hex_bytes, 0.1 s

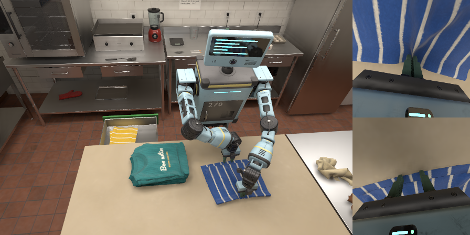R 381 1170 885, 1 100 -1, 98 -1 17, 43. L 423 1170 640, -1 100 -1, 99 1 16, 3. Base. Camera 2004, 2 67 75, 100 -3 0

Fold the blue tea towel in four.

8008027CC8008008009C27FE7F37CB800800800FFF800800800
